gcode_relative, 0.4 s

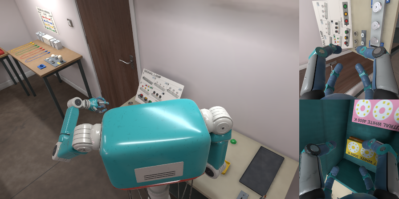R 299 -192 69, 35 -31 -88, -2 94 -34, 70, tips 0 -42 123, 42 0 123, 0 42 123, -42 0 123. L 511 269 315, 44 -69 -58, -82 -4 -57, 44, tips 0 29 123, 29 0 123, 0 -29 123, -29 0 123. Base. Camera -570 47 1237, 76 -6 -65, -13 -99 -7

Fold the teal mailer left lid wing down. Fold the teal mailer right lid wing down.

T1 G91 G1 X-4.2 Y30.0 Z56.1 A8.7 B-5.3 C-8.1 S64.8
T1 M100 (thumb) 0.0 4.1 -0.5
T1 M100 (index) -4.6 0.0 -0.3
T1 M100 (middle) 0.0 -5.4 -0.5
T1 M100 (ring) 3.8 0.0 -0.5
